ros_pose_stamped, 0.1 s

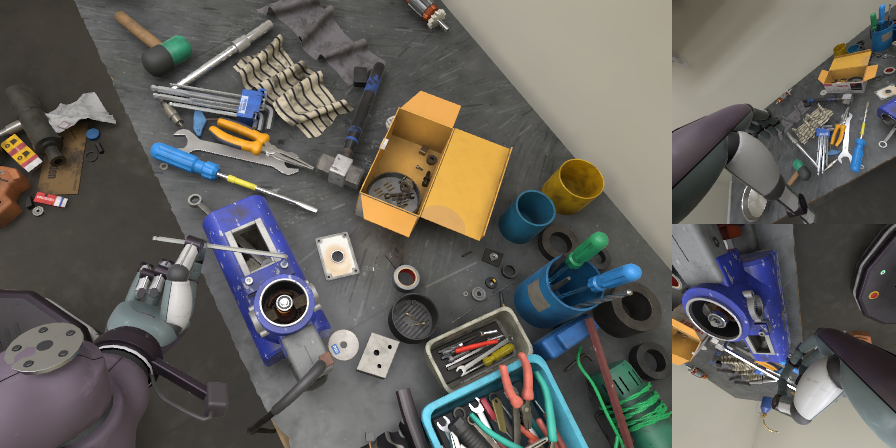R 624 -143 164, 69 73 1, -12 13 -98, 0, tips 17 38 121, 17 52 122, 7 38 65, -10 36 58, -23 36 52. L 611 174 333, 0 0 -100, -100 0 0, 114, tips 15 24 137, 21 -109 141, 4 -109 140, -13 -110 136, -28 -111 118. Camera 622 -392 690, 26 33 -91, 87 -49 7
right_pose: {position: {x: 0.6239, y: -0.1433, z: 0.1639}, orientation: {x: -0.627, y: 0.317, z: -0.202, w: 0.682}}
right_gripper: {position: 0.0000}
right_thumb: {thumb_x: 0.0174, thumb_y: 0.0377, thumb_z: 0.1212}
right_index: {index_x: 0.0170, index_y: 0.0517, index_z: 0.1220}
right_middle: {middle_x: 0.0070, middle_y: 0.0380, middle_z: 0.0653}
right_ring: {ring_x: -0.0097, ring_y: 0.0364, ring_z: 0.0575}
right_little: {little_x: -0.0227, little_y: 0.0357, little_z: 0.0521}
left_pose: {position: {x: 0.6108, y: 0.1739, z: 0.3327}, orientation: {x: 0.707, y: -0.707, z: -0.001, w: 0.001}}
left_gripper: {position: 0.1142}
left_thumb: {thumb_x: 0.0150, thumb_y: 0.0244, thumb_z: 0.1374}
left_index: {index_x: 0.0211, index_y: -0.1092, index_z: 0.1406}
left_middle: {middle_x: 0.0040, middle_y: -0.1093, middle_z: 0.1405}
left_ring: {ring_x: -0.0125, ring_y: -0.1100, ring_z: 0.1359}
left_little: {little_x: -0.0281, little_y: -0.1111, little_z: 0.1181}

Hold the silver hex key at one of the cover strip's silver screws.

right_pose: {position: {x: 0.6217, y: -0.1415, z: 0.1556}, orientation: {x: -0.635, y: 0.289, z: -0.230, w: 0.679}}
right_thumb: {thumb_x: 0.0189, thumb_y: 0.0510, thumb_z: 0.1135}
right_index: {index_x: 0.0192, index_y: 0.0396, index_z: 0.1157}
right_middle: {middle_x: 0.0070, middle_y: 0.0380, middle_z: 0.0652}
right_little: {little_x: -0.0235, little_y: 0.0352, little_z: 0.0521}
left_pose: {position: {x: 0.6108, y: 0.1740, z: 0.3327}, orientation: {x: 0.707, y: -0.707, z: 0.000, w: 0.000}}
